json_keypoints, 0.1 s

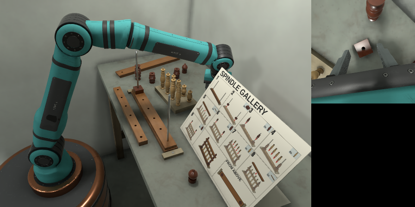R 866 22 55, 15 32 -93, 90 -43 0, 63. Camera 413 -864 718, 15 78 -61, 98 -19 0
{"arm": {"points": [847.7, -16.7, 166.9, 828.1, 39.8, 54.9, 903.2, 4.4, 54.7]}}

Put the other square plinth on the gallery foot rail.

{"arm": {"points": [847.0, -16.6, 137.8, 827.5, 40.0, 25.8, 902.5, 4.5, 25.6]}}
